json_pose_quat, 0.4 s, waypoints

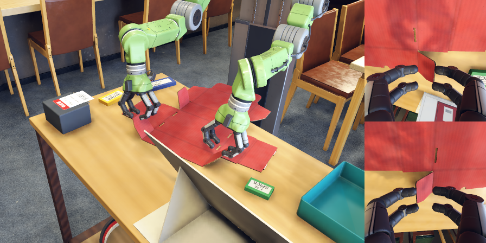R 606 -151 57, 16 18 -97, -3 98 18, 28, tips 18 -23 129, 18 21 131, -18 21 131, -18 -21 130. L 608 142 56, 16 -18 -97, 4 98 -18, 29, tips 18 24 129, 18 -21 130, -18 -21 130, -18 21 131. Base. Camera 1336 441 672, -72 -42 -56, -53 85 4
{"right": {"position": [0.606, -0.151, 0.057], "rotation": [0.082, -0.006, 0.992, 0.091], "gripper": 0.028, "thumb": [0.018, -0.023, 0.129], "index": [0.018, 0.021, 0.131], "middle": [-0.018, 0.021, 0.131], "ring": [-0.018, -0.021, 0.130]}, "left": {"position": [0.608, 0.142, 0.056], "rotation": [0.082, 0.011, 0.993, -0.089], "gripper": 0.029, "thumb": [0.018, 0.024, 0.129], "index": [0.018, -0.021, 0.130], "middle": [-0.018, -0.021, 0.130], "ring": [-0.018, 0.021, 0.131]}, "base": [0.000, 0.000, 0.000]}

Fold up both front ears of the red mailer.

{"right": {"position": [0.606, -0.098, 0.065], "rotation": [0.078, -0.004, 0.992, 0.096], "gripper": 0.020, "thumb": [0.018, -0.015, 0.128]}, "left": {"position": [0.607, 0.090, 0.065], "rotation": [0.077, 0.009, 0.992, -0.095], "gripper": 0.020, "thumb": [0.018, 0.016, 0.128], "middle": [-0.018, -0.021, 0.131]}}
